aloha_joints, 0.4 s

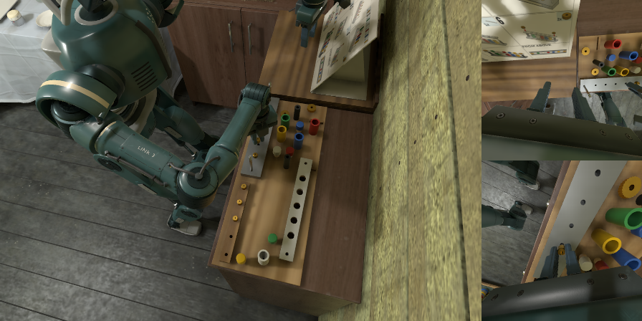R joints 76 19 -92 99 -104 85 -46, 406 -17 61, 0 0 -100, 80 60 0, 14. L joints 98 49 -88 89 -85 97 -156, 506 267 232, 0 -1 -100, -29 -96 1, 42. Torso joints 395. Base. Camera 543 -554 917, -18 46 -87, 97 24 -7
[1.703, 0.849, -1.543, 1.556, -1.479, 1.695, -2.723, 0.38, 1.330, 0.324, -1.612, 1.723, -1.810, 1.491, -0.804, 0.13, 0.395, 0.000, 0.000, 0.000]

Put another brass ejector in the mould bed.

[1.703, 0.849, -1.543, 1.555, -1.479, 1.695, -2.723, 0.38, 1.311, 0.323, -1.627, 1.711, -1.831, 1.471, -0.810, 0.00, 0.395, 0.000, 0.000, 0.000]
